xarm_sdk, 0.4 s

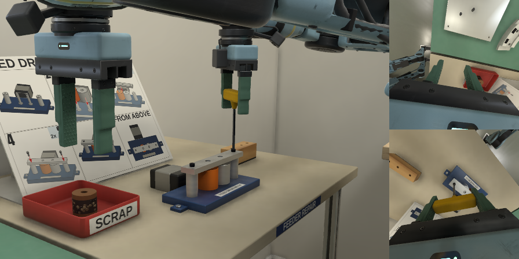R 471 -56 169, 0 0 -100, -76 65 0, 79. L 434 390 181, 1 0 -100, 100 -6 1, 50. Base. Camera 55 748 289, 53 -83 -19, -84 -54 0
right.set_servo_cartesian([471.5, -55.7, 169.1, 180.0, 0.2, -130.5])
right.set_gripper_position(612)
left.set_servo_cartesian([434.3, 389.8, 181.2, 179.4, 0.0, 86.6])
left.set_gripper_position(389)
base.move(0.0, 0.0, 0.0)

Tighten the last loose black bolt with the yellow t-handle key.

right.set_servo_cartesian([471.4, -55.4, 164.2, 180.0, 0.2, -130.7])
right.set_gripper_position(535)
left.set_servo_cartesian([434.2, 389.7, 180.9, 179.5, 0.0, 86.6])
